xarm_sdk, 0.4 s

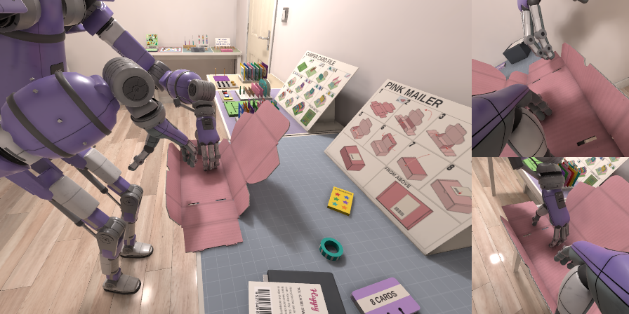R 385 -212 890, -28 -14 -95, 69 66 -30, 96, tips 15 -24 117, 21 117 117, 4 120 117, -12 118 115. L 460 -52 798, -8 -2 -100, -38 93 1, 77, tips 15 0 124, 21 -93 125, 4 -92 125, -13 -94 121. Base. Camera 566 -644 1214, 0 83 -56, 100 2 3
right.set_servo_cartesian([385.1, -212.4, 890.4, -162.5, -5.3, 132.1])
right.set_gripper_position(850)
right.move_thumb(14.9, -24.3, 116.6)
right.move_index(20.7, 117.3, 117.4)
right.move_middle(4.2, 119.6, 117.3)
right.move_ring(-12.1, 117.9, 114.6)
left.set_servo_cartesian([459.7, -52.0, 798.4, 179.4, -4.8, -157.9])
left.set_gripper_position(683)
left.move_thumb(15.1, -0.4, 124.1)
left.move_index(20.7, -92.9, 125.4)
left.move_middle(3.9, -92.1, 124.7)
left.move_ring(-12.7, -93.8, 121.5)
base.move(0.0, 0.0, 0.0)

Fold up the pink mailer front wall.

right.set_servo_cartesian([399.6, -211.3, 881.5, -160.5, -5.9, 137.4])
right.set_gripper_position(845)
right.move_thumb(14.9, -13.3, 122.5)
right.move_index(20.6, 108.1, 122.7)
right.move_middle(4.2, 109.5, 123.5)
right.move_ring(-12.1, 109.8, 120.1)
left.set_servo_cartesian([456.3, -52.2, 785.4, 176.8, -5.9, -158.1])
left.set_gripper_position(766)
left.move_thumb(15.2, -0.2, 124.1)
left.move_index(20.7, -92.6, 124.7)
left.move_middle(5.0, -110.8, 124.9)
left.move_ring(-12.7, -93.9, 121.5)
base.move(-0.1, -0.2, 0.0)
